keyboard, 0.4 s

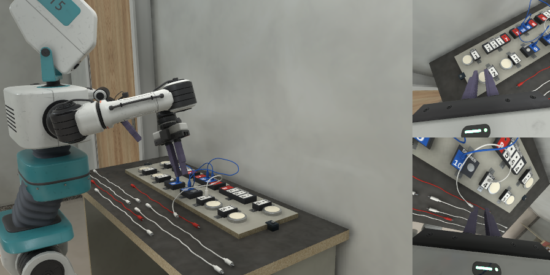R -100 406 1324, 24 91 -32, 82 -37 -43, 19. L -330 374 1785, 56 82 11, 19 0 -98, 19. Base. Camera 554, -1 21 98, 100 3 0

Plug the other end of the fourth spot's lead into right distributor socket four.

R> a8 f14 s17 k11 q10 j6
